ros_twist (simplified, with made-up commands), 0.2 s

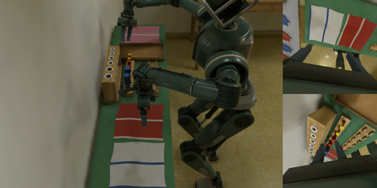R 526 -300 219, 15 46 -88, -75 -53 -40, 32. L 394 367 301, 0 0 -100, 0 -100 0, 110. Base. Camera 346 1184 1195, 5 -72 -69, -100 -3 -4

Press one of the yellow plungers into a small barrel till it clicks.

right_twist: {linear: {x: -0.024, y: 0.001, z: -0.027}, angular: {x: -0.37, y: -0.18, z: 0.52}}
right_gripper: {position: 0.032}
left_twist: {linear: {x: 0.000, y: 0.000, z: 0.000}, angular: {x: 0.00, y: 0.00, z: 0.00}}
left_gripper: {position: 0.110}
cmd_vel: {linear: {x: 0.000, y: 0.000}, angular: {z: 0.00}}
